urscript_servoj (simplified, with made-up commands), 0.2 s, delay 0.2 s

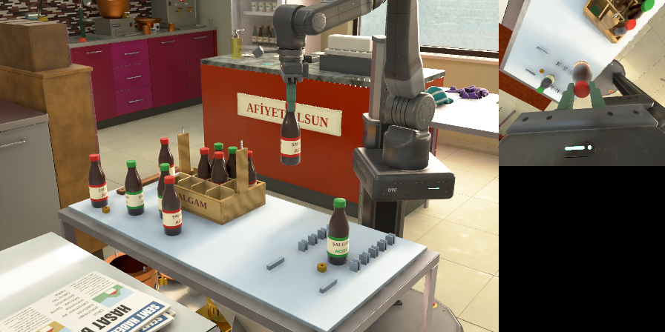R joints 53 21 80 0 79 38, 277 -402 375, 0 0 -100, -100 2 0, 28. Torso joints 499. Base. Camera 1703 -574 724, -94 4 -34, 5 100 -2
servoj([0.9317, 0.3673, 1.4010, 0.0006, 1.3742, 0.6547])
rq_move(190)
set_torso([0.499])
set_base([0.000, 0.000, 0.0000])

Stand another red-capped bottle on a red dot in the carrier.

servoj([1.1076, 0.4270, 1.1804, -0.0028, 1.5280, 0.6999])
rq_move(212)
set_base([0.000, 0.000, 0.0001])
